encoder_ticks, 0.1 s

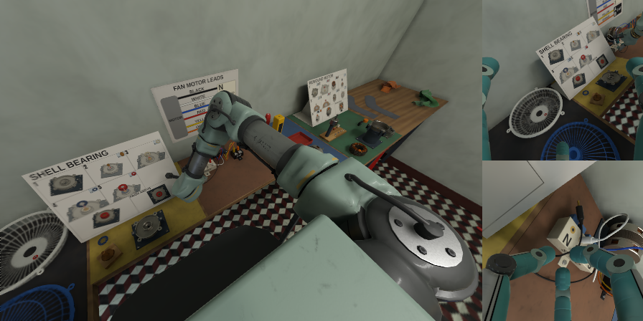R joints 92 2 -144 96 -164 81 -6, 593 -109 68, 70 -25 -67, 12 -88 46, 20, tips 0 -18 147, 15 9 146, -15 9 146. L joints -31 45 79 110 -89 101 -152, 283 511 374, 80 -54 -25, -50 -84 21, 142, tips 0 82 147, 71 -41 147, -71 -41 147. Torso joints 441. Base. Head -33 48. Camera 91 -40 674, 57 -37 -74, -54 -84 0
3096,2076,405,3136,178,2972,1981,20,0,-18,147,15,9,146,-15,9,146,1690,2565,2946,3302,1031,3192,318,142,0,82,147,71,-41,147,-71,-41,147,441,0,0,2048,1675,2588

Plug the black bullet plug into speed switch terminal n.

3097,2072,400,3142,178,2972,2076,20,0,-18,147,16,9,146,-15,9,146,1691,2567,2947,3302,1032,3192,320,142,0,82,147,71,-41,147,-71,-41,147,441,0,0,2048,1676,2588
